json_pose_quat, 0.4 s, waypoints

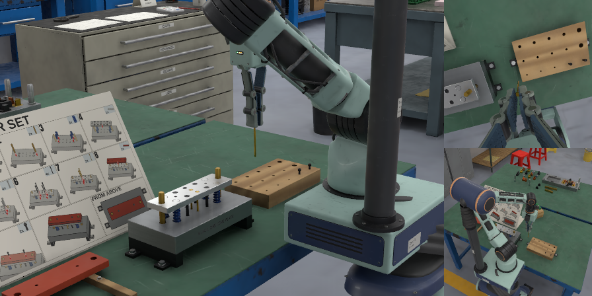R 315 -31 1033, 0 -2 -100, 0 -100 2, 6. Base. Camera -624 1220 1484, 60 -73 -32, -77 -63 -1
{"arm": {"position": [0.315, -0.031, 1.033], "rotation": [0.008, 1.000, -0.001, -0.001], "gripper": 0.006}, "base": [0.000, 0.000, 0.000]}

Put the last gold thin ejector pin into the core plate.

{"arm": {"position": [0.331, 0.128, 1.062], "rotation": [0.002, 1.000, -0.001, -0.002], "gripper": 0.000}}
